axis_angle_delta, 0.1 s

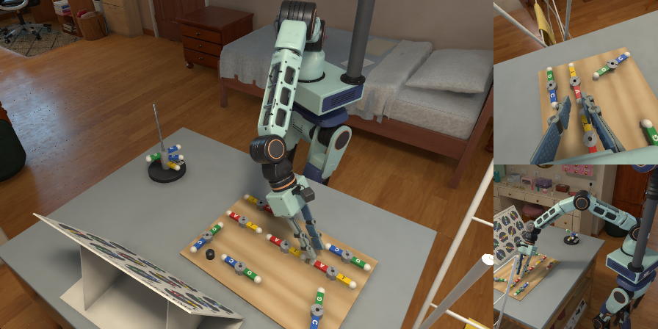R 447 544 909, -16 51 -85, 95 31 1, 26. Base. Camera 892 942 1641, -42 -66 -63, -84 55 -2

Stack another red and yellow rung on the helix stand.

position: 0.2 0.7 -0.8; rotation: 0.09 -0.04 1.00 0.2
base: 0.0 0.0 0.0
